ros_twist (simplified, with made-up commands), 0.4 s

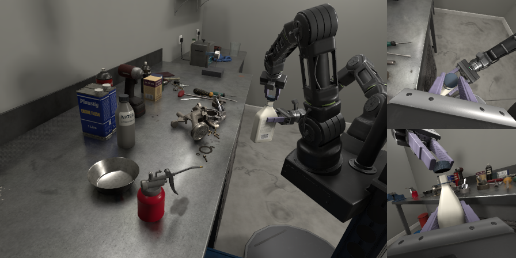R 462 4 905, 20 98 3, 98 -20 0, 53. L 462 -3 1021, 31 -49 -82, -84 -54 0, 38. Camera -344 930 1426, 75 -46 -47, -48 -87 8

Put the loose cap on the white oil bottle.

right_twist: {linear: {x: 0.000, y: 0.000, z: 0.000}, angular: {x: 0.00, y: 0.00, z: 0.00}}
right_gripper: {position: 0.043}
left_twist: {linear: {x: 0.001, y: 0.000, z: -0.008}, angular: {x: 0.00, y: 0.00, z: 0.00}}
left_gripper: {position: 0.000}
